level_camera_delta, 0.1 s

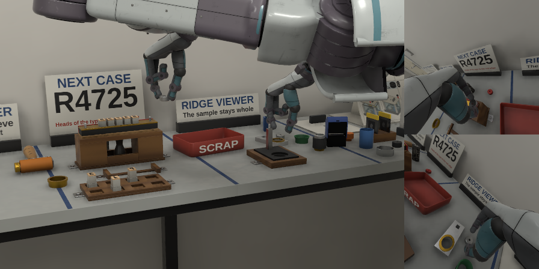R 222 397 1699, -2 100 2, -69 -3 72, 18, tips 21 31 153, 23 85 154, 9 55 93. L -101 269 1539, -3 100 1, 90 3 -44, 8, tips 22 -38 153, 24 -78 154, 9 -56 78. Base. Camera 1240, 0 24 97, 100 1 0

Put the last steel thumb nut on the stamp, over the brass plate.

R500500500500500500500t500500500i500500500m500500500 L500500500500500500492t502489497i501508498m500500500 B500500500
